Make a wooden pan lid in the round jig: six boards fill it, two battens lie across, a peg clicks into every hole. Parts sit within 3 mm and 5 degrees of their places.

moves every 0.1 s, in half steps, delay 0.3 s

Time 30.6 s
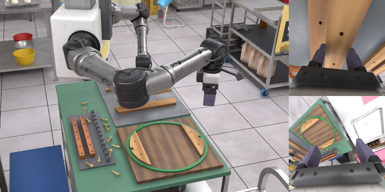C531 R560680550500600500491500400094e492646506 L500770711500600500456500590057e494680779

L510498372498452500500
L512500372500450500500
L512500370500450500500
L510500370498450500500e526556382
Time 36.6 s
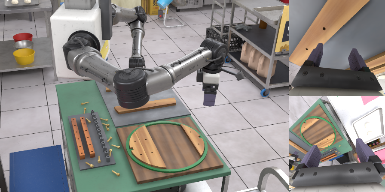C531 R560680550500600500491500400094e492646506 L491771714500600500422500562070e489683781

L479500625500532500500
L479500627500532500500
L479502627500532500500
L479502623500532500500
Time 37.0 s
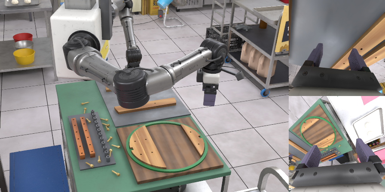C531 R560680550500600500491500400094e492646506 L486771741500600500439500579070e468666791

L481504615502530500500
L486510594502524500500e482484501
L490518561500516500500e496502501
L495520531500508500500
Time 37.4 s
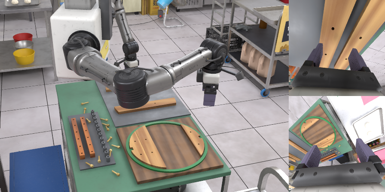C531 R560680550500600500491500400094e492646506 L482772769500600500459500591070e454654794

L500514510
hold
L500502498
hold
